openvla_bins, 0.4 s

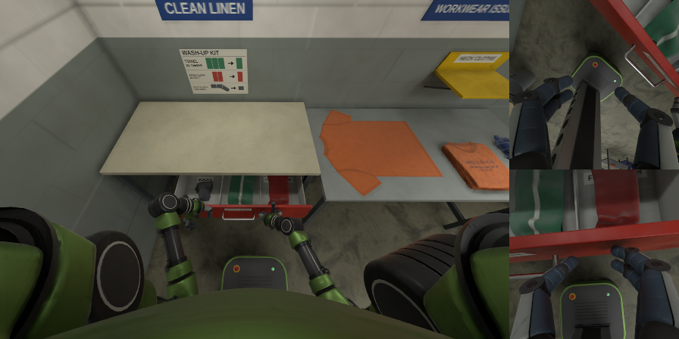R 83 238 926, 0 1 100, 100 1 0, 48, tips 0 -33 146, 12 32 147, -12 32 147. L -245 233 779, 4 63 77, 83 -46 33, 61, tips 0 39 146, 12 -38 147, -12 -38 147. Base. Camera 1707, 0 -54 -84

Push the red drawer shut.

128 66 168 155 129 128 100 128 128 128 128 129 129 128 128 128 128 128 128 128 128 128 122 128 128 128 128 128 128 128 128 128 128 128 128
